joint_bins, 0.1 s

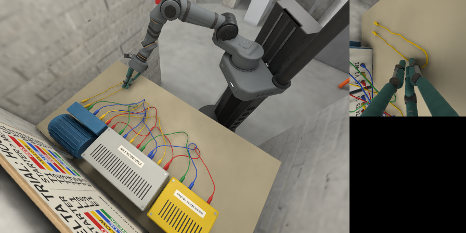R joints 57 -42 64 94 -51 -38 -114, 715 -151 19, 66 30 -69, 4 -93 -36, 11. Torso joints 816. Base. Camera 586 518 831, -13 -43 -90, -97 25 3

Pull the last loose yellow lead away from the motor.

128 127 128 129 129 128 127 0 128 128 128 128
